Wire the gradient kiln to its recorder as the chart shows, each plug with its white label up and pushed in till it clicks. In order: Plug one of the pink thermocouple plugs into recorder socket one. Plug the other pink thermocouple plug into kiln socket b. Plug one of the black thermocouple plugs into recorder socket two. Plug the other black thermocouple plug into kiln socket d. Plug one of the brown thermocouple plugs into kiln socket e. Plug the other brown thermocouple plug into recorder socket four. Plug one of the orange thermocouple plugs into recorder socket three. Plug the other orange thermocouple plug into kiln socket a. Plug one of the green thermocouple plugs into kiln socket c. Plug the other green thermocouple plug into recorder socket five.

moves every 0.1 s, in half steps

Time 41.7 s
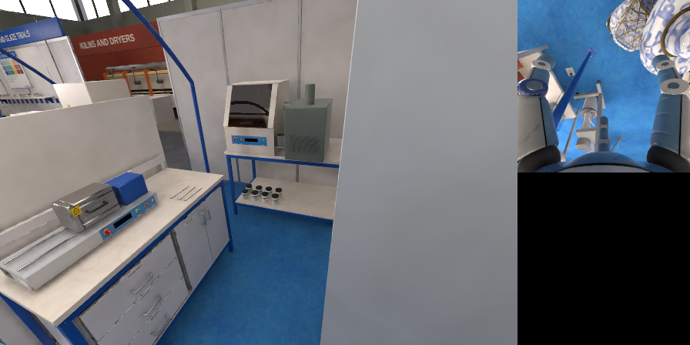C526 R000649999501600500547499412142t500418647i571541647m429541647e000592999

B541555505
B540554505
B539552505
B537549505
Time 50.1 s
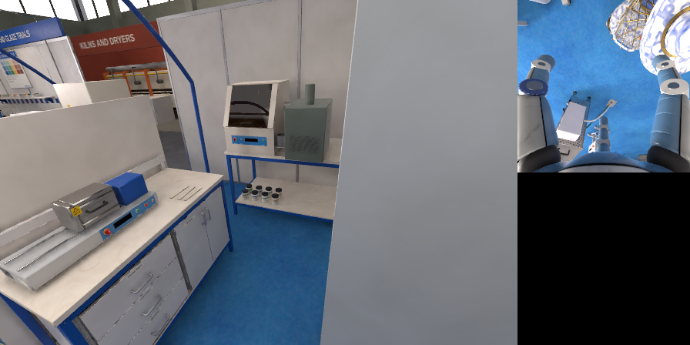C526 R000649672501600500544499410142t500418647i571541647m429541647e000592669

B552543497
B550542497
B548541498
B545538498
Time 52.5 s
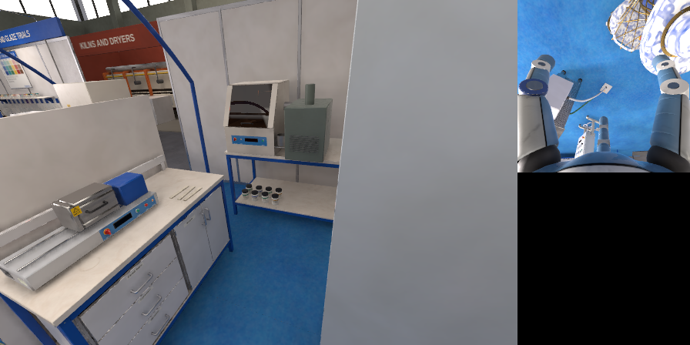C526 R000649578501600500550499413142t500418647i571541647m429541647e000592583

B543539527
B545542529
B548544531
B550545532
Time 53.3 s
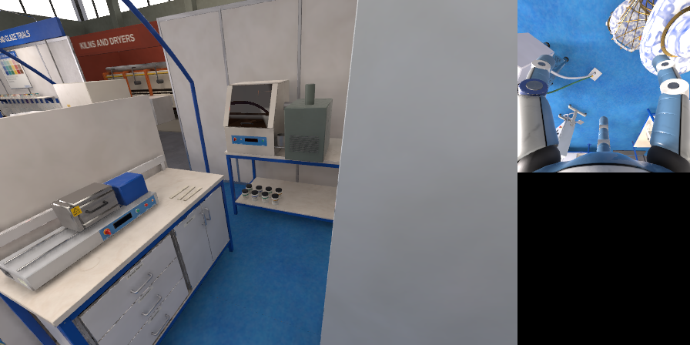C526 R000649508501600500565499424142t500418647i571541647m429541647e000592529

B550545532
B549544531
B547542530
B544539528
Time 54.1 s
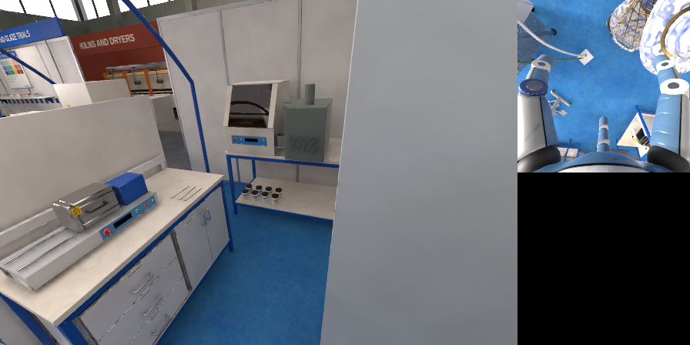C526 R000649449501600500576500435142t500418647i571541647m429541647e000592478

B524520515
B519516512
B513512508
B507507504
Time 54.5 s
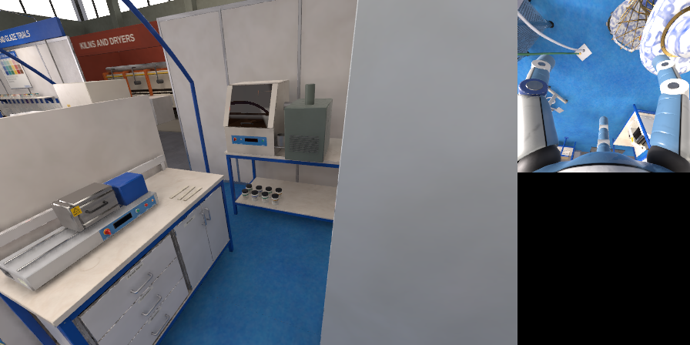C526 R000649435501600501578500438142t500418647i571541647m429541647e000592467

B504503503
B504504507
B508509514
B513515522
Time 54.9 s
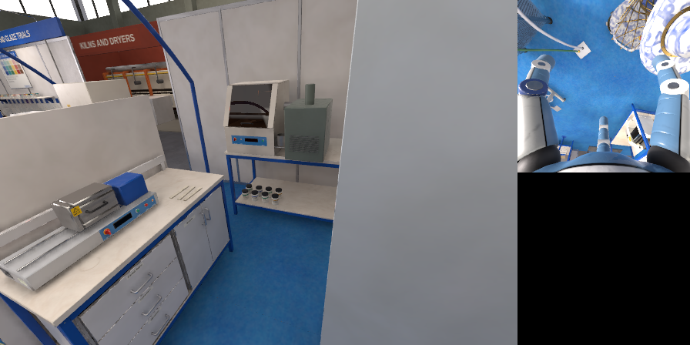C526 R000649429501600500580499440142t500418647i571541647m429541647e000592463

B518521531
B523527540
B527532548
B530537554
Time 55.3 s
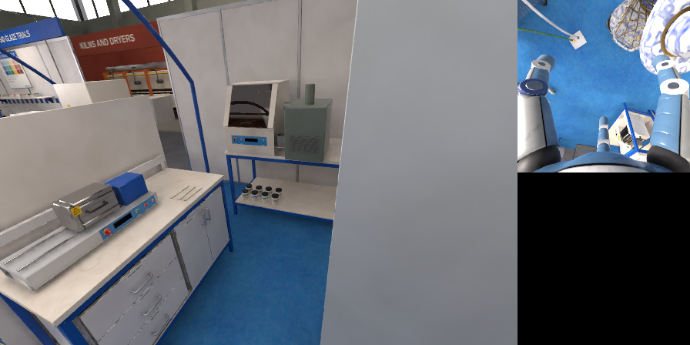C526 R000649403501600500587499450142t500418647i571541647m429541647e000592448

B534542561
B537546567
B540549572
B542553576
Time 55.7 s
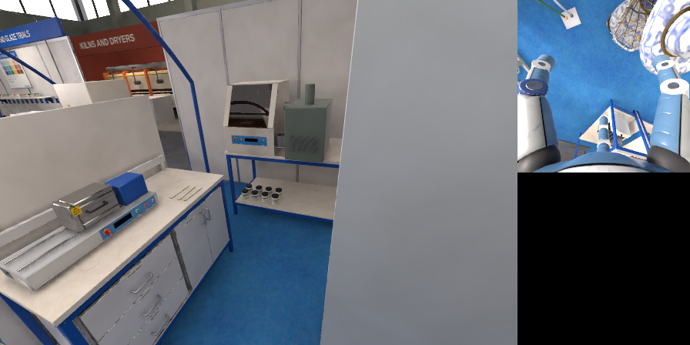C526 R000649364501600501595499469142t500418647i571541647m429541647e000592423

B544555579
B544557581
B545558583
B546558583
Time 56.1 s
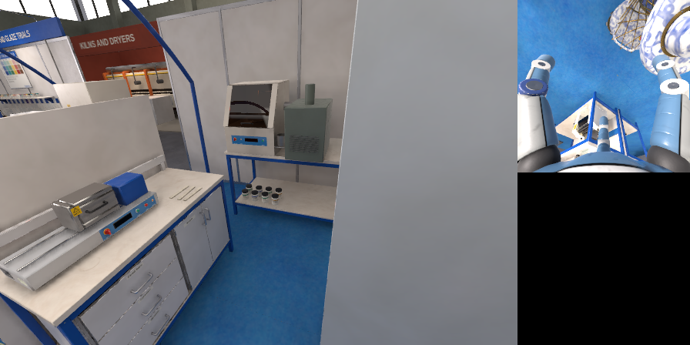C526 R000649328501600501599499490142t500418647i571541647m429541647e000592394

B545557582
B544557581
B543555579
B542552576
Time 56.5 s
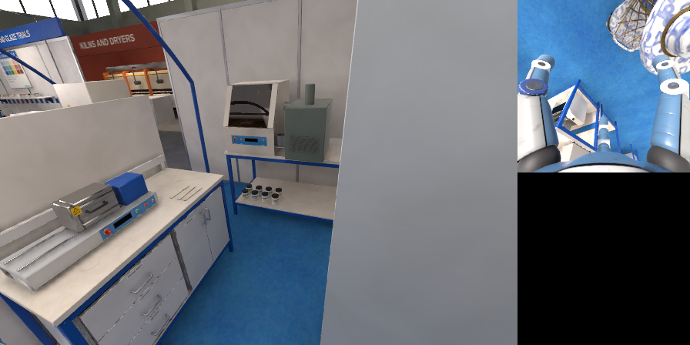C526 R000649291500600501599500516142t500418647i571541647m429541647e000592370

B540549571
B537546566
B534542561
B531537555
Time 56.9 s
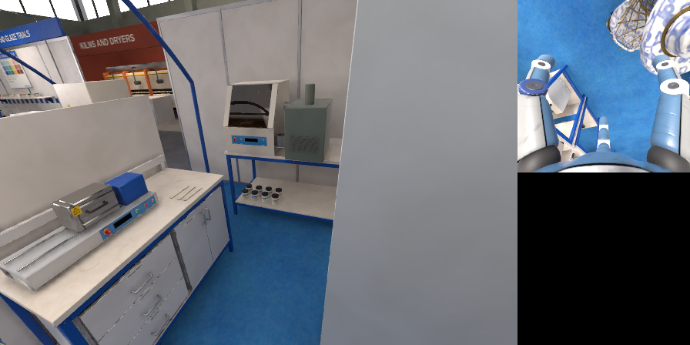C526 R000649273500600501594500535142t500418647i571541647m429541647e000592354

B527531547
B522526539
B518521530
B513515522
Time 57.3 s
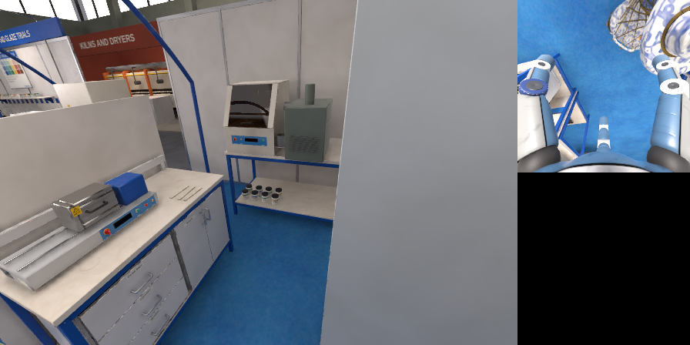C526 R000649266500600501590500544142t500418647i571541647m429541647e000592346

B508509514
hold
hold
hold
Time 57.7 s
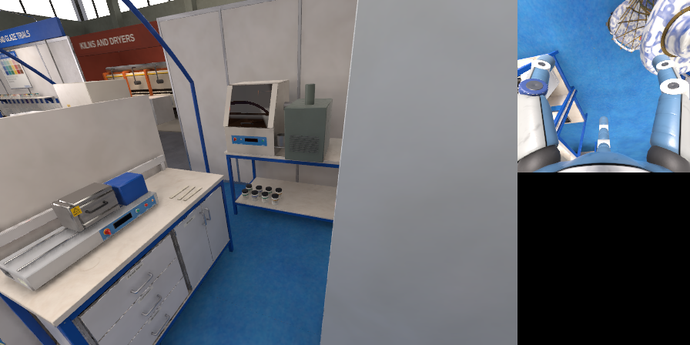C526 R000649265500600501589499546142t500418647i571541647m429541647e000592345

hold
hold
B501501500
B502502500
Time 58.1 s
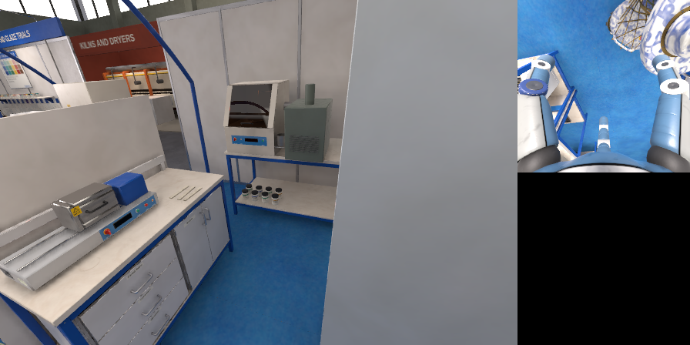C526 R000649265500600501589499546142t500418647i571541647m429541647e000592345

B505505500
B508508500
B510510500
B512512500
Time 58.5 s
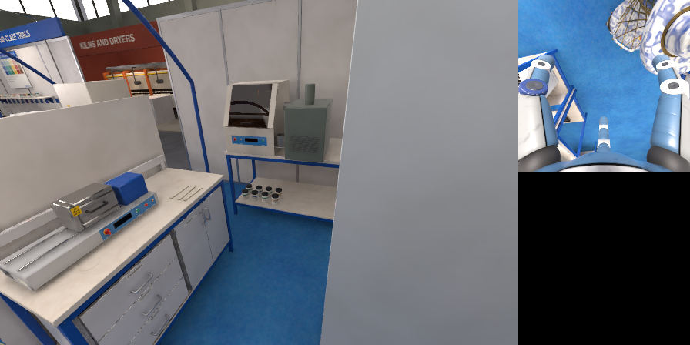C526 R000649263500600501589499546142t500418647i571541647m429541647e000592344

B515515500
B518518500
B521520500
B523523500
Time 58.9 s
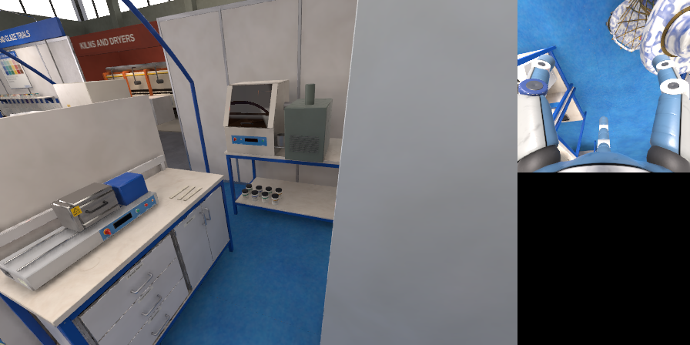C526 R000649260500600501589499546142t500418647i571541647m429541647e000592341

B525525500
B527527500
B529529500
B532532500
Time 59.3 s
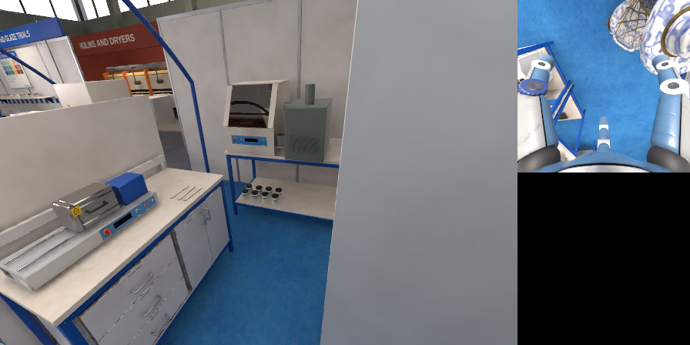C526 R000649255500600501589499546142t500418647i571541647m429541647e000592336

B534534501
B536536501
B538538500
B540540500
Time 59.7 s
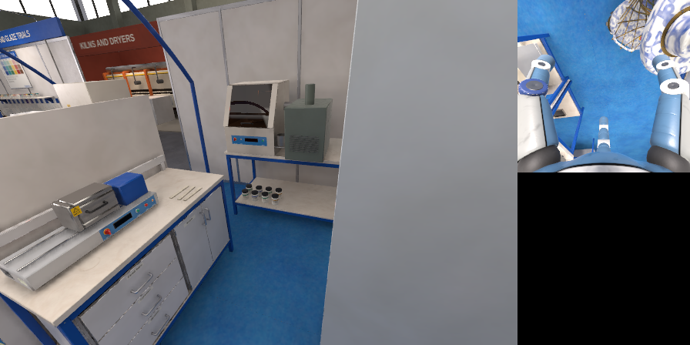C526 R000649248500600501589499546142t500418647i571541647m429541647e000592329

B541541500
B543543500
B545544500
B546546500
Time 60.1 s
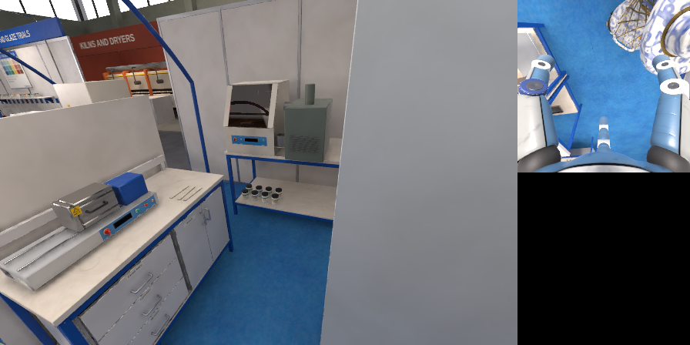C526 R000649240500600501589499546142t500418647i571541647m429541647e000592322

B547547500
B549549500
B550550500
B551551500
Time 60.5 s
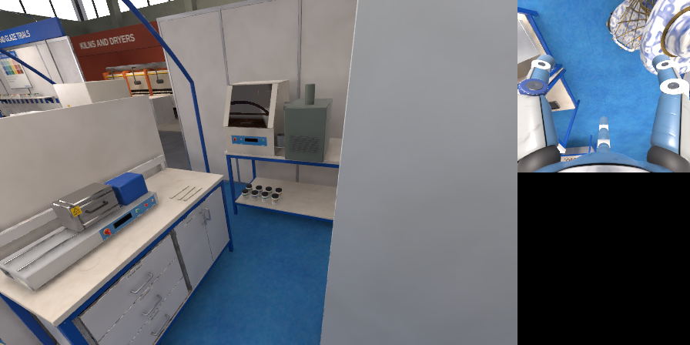C526 R000649231500600501589499546142t500418647i571541647m429541647e000592313

B552552500
B553553501
B554554501
B555554500
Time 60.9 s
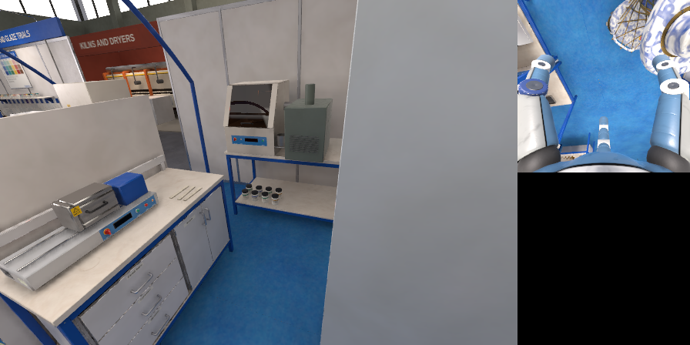C526 R013649222500600501589499546142t500418647i571541647m429541647e010592303

B555554500
B555555500
B555555500
B556556500
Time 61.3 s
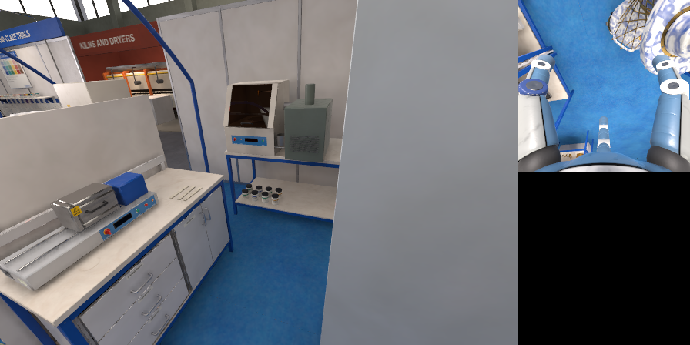C526 R044649212500600501589499546142t500418647i571541647m429541647e041592293

B556556500
B555555500
B555555500
B555555500
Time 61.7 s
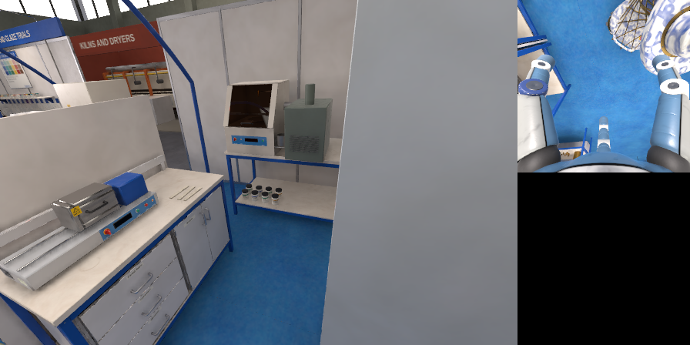C526 R076649202500600501589499546142t500418647i571541647m429541647e073592283

B554554501
B553553501
B553553500
B552552500
